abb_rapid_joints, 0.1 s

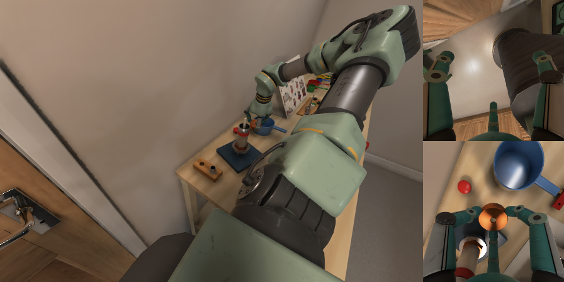R joints 26 122 -63 100 -93 54 -18, 213 -716 117, 10 -25 -96, -98 12 -13, 49, tips 0 -33 146, 27 16 146, -28 16 146. L joints 159 19 -143 141 149 -48 170, 282 137 222, 0 0 -100, 0 -100 0, 142, tips 0 82 147, 71 -41 147, -71 -41 147. Torso joints 308. Base. Head -59 41. Camera 66 -74 551, 39 -64 -66, -85 -52 0
T_ROB_R: MoveAbsJ [26.4,121.7,-63.3,100.4,-93.4,54.1,-17.9], vmax, fine, tool0;
T_ROB_R: g_MoveTo 48.5;
T_ROB_R: Set_thumb [0.0,-32.6,146.3];
T_ROB_R: Set_index [27.3,16.1,146.4];
T_ROB_R: Set_middle [-28.1,16.2,146.2];
T_ROB_L: MoveAbsJ [159.4,18.5,-142.5,141.3,149.2,-47.8,170.5], vmax, fine, tool0;
T_ROB_L: g_MoveTo 142.1;
T_ROB_L: Set_thumb [0.0,82.0,146.6];
T_ROB_L: Set_index [71.1,-41.1,146.5];
T_ROB_L: Set_middle [-71.1,-41.0,146.5];
Set_torso [308.2];
Set_base [0.0,0.0,0.0];
Set_head [-58.6,41.0];

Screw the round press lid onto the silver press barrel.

T_ROB_R: MoveAbsJ [25.1,130.9,-56.7,109.9,-93.5,56.1,-35.4], vmax, fine, tool0;
T_ROB_R: g_MoveTo 33.7;
T_ROB_R: Set_thumb [0.0,-17.0,141.0];
T_ROB_R: Set_index [7.4,4.2,137.4];
T_ROB_R: Set_middle [-8.6,4.9,138.0];
T_ROB_L: MoveAbsJ [159.3,18.4,-142.4,141.2,149.2,-47.8,170.5], vmax, fine, tool0;
Set_base [-0.1,0.1,0.0];
